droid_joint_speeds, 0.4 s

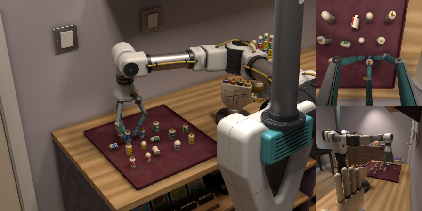R joints 91 20 -87 91 85 -92 12, 641 -5 39, 0 0 -100, 53 85 0, 33, tips 0 -23 199, 20 11 199, -20 11 200. Torso joints 268. Base. Camera -454 647 873, 71 -51 -49, -59 -81 -1

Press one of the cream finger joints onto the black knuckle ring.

[0.00, 0.00, 0.00, 0.00, 0.00, 0.00, 0.00, 0.88, 0.000, 0.015, 0.000, -0.014, -0.008, 0.000, 0.016, -0.009, 0.000, 0.000, 0.000, 0.000, 0.000]
